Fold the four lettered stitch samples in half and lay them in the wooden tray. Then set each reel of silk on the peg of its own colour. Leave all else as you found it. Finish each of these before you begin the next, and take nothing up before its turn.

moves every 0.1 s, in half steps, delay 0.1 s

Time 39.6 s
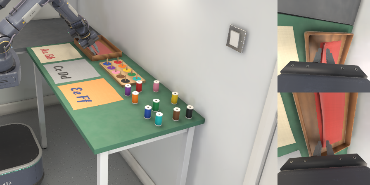C528 R447701738544587524576450542015e393596675 L423701782544587524576450542016e343594762

R484482492 L484482492
R484476492500500500503 L485476490500498500503
R484468492 L483468489
R480460490500500500509 L481460488500500500509
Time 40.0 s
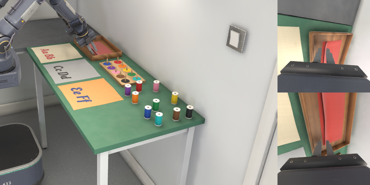C528 R444698737544587524576450542015e391593673 L420698780544587524576450542016e340590760

R477456489 L477456487
R475458486 L475458486
R483472489 L484472492
hold
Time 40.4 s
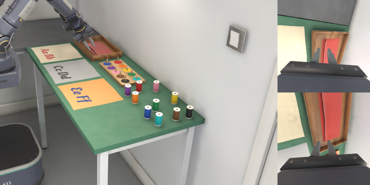C528 R440690734544587524576450542024e387587668 L416690778544587524576450542025e333585760

L498500499
hold
hold
hold
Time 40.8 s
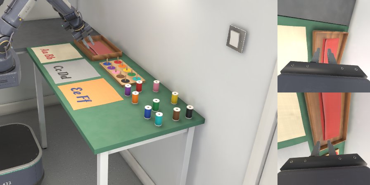C528 R439689734544587524576450542024e387586667 L415689778544587524576450542025e332584760

R480502496496500505500 L481500494496500505500
R461504491494500510504 L461504491493500512504
R434508487491500518500 L434508487490500520500
R419510481488500525506 L419510481488500525506
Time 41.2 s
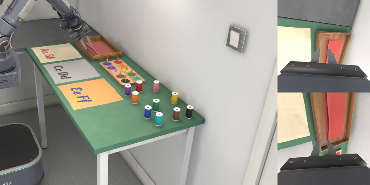C528 R434689733540589521578455543024e387586666 L410689777539590521578456543025e330584761

R407512478484498528500 L409512479484500528500
R409510479484500528503 L409512479484500528503
R407512478484500530500 L407512478484500528500
R409510479486500529500 L409510479484500528500
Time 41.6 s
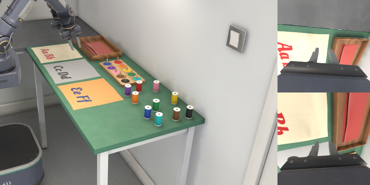C528 R416692729522597511585475547033e387585664 L392692772521597512585476547034e322582766

R416510479487500527500 L416510479485500526500
R429508485489500523503 L427508484489500523503
R445506487491500518500 L445506487491500518500
R461504491493500512500 L462502492493500512500
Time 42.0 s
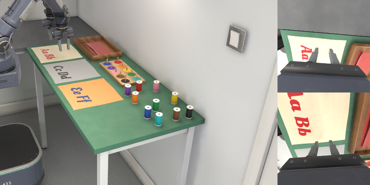C528 R400694725504600502587495548036e388586663 L376694769504600502587495548037e317582768

R479500494 L479500494
R493500497
hold
hold
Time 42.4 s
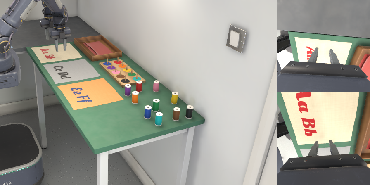C528 R396694724500600500588500548036e388586664 L373694768500600500588500548037e315581769

hold
hold
R501500498 L501500498
hold
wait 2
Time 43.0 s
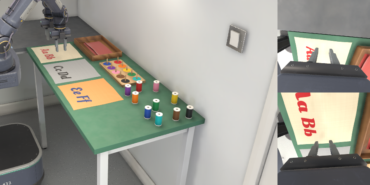C528 R397695724500600500588500548036e389586664 L373695768500600500588500548037e316582769

R499516497 L498516499
R499532497 L497534501501500503500
R499544497 L497546501
R496542499 L498542499
R496534499 L496534499
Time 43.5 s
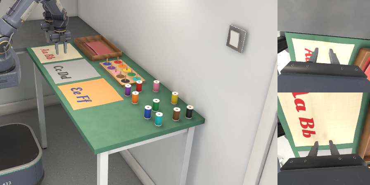C528 R397700724500600500588500548036e390589667 L373700768499600500588501548037e320584770

R496524499500500500500 L498524499
R499516497 L498518499
R499512497 L499512497
R499508497 L499506497
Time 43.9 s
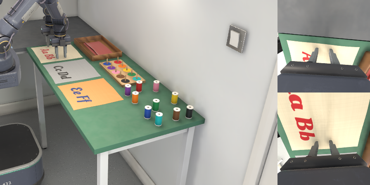C528 R396706724500600500588500548036e391591670 L373706768499600500588501548037e324587772

R498504499 L498504499
hold
R498504499
hold
R498504499500500500495 L499504497500502500495
hold
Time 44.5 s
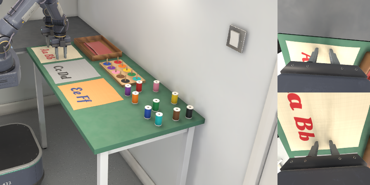C528 R396707724500600500588500548036e391592670 L373707768500600500588500548037e324587772

hold
hold
L498504499
hold
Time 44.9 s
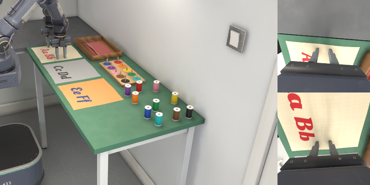C528 R396707724500600500588500548033e391592670 L373707768500600501588500548032e324587772

R498504499500500500494 L498504499500500500494
hold
R498504499500500500493 L498504499500500500493
hold
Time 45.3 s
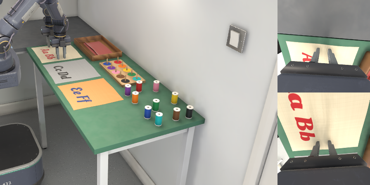C528 R396707724500600500588500548027e391592670 L373707768500600501588500548027e324587772

R498506499500500500494 L498504499500500500494
hold
R499506497502500501492 L498504499500500500492
hold
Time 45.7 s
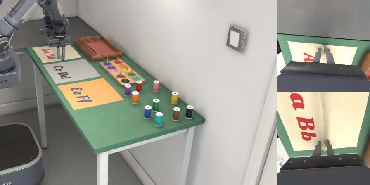C528 R396707724501600500588500548017e391592670 L373707768500600501588500548017e324587772

hold
hold
L498506499
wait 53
R499504497 L498504499
hold
R499502497500500500495 L498502499500498500495
L498500499
R499500497 L499500497500500500500
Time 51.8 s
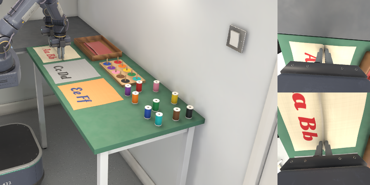C528 R396707724500600500588500548008e391592670 L373707768500600501588500548007e324587772

L499498497
R499498497
L498498499
hold
hold
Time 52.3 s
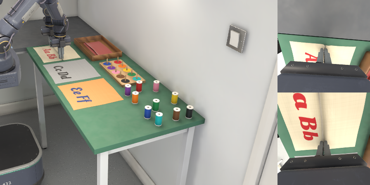C528 R396707724500600500588500548002e391591670 L373707768500600500588500548002e324587772

hold
R500484500 L499484497
R500466500 L499466497
R498444499 L499444497
R498432499 L499432497
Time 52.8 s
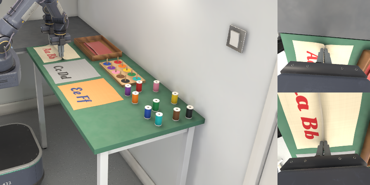C528 R396702724500600500588500548002e391590668 L373702768500600501588500548002e322585771

R498426499 L498426499
R498426499 L499424497
R498430499 L499428497
R502428501 L501428498
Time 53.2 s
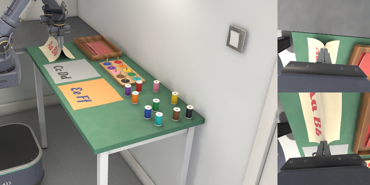C528 R396688724500600501588500548002e387584661 L372688768500600501588500548002e313580768

R508428501 L506428500
R516428504501500498500 L514428501501500498500
R527436508502500494500 L527436508502500494500
R537448510503500493500 L538448513503498493500
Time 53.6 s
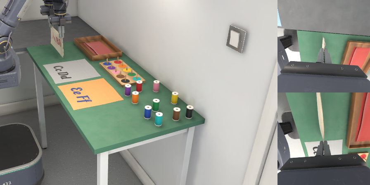C528 R399673725501600501588499548002e384580656 L375673769501600501588499548002e306576765

R551460514504500491500 L552460516504500491500
R562470516507500488500 L562468516507500488500
R571480517508500486500 L569478517508500484500
R576484519509500482500 L576482519509500482500
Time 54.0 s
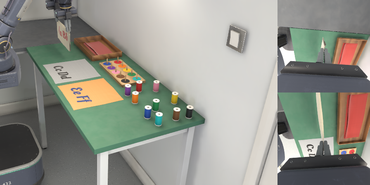C528 R410665728508600505587491548002e384580655 L386665772508600504587491548002e308577764

R577488522508500484500 L577488522508500484500
R575494521508500484500 L575494521508500484500
R574498521508500484500 L572498520508500484500
R572498520508500484500 L574498521508500484500
